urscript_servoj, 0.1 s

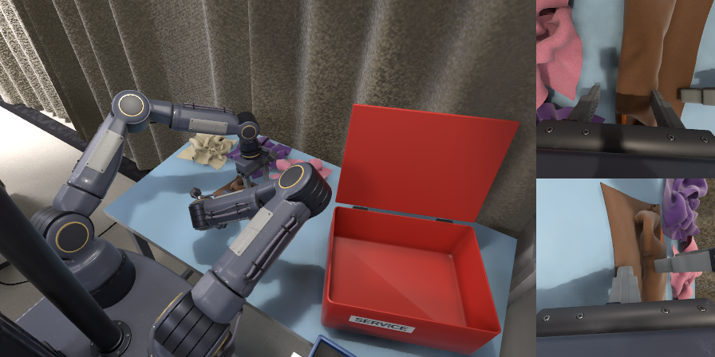R joints 1 65 39 122 -135 71 44, 471 13 18, 74 11 -67, 68 -13 73, 0. L joints 1 65 38 68 -47 68 -57, 569 0 40, -3 -18 -98, -98 18 0, 69. Torso joints 515. Base. Camera -66 -451 868, 59 38 -72, 54 -84 0
servoj([0.0198, 1.1293, 0.6861, 2.1379, -2.3574, 1.2334, 0.7691]) # right
rq_move(255) # right
servoj([0.0162, 1.1346, 0.6575, 1.1808, -0.8203, 1.1796, -0.9993]) # left
rq_move(94) # left
set_torso([0.515])
set_base([0.000, 0.000, 0.0000])

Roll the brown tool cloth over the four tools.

servoj([0.0225, 1.1324, 0.6840, 2.1349, -2.3561, 1.2275, 0.7676]) # right
servoj([0.0217, 1.1285, 0.6558, 1.2033, -0.8218, 1.1652, -0.9909]) # left
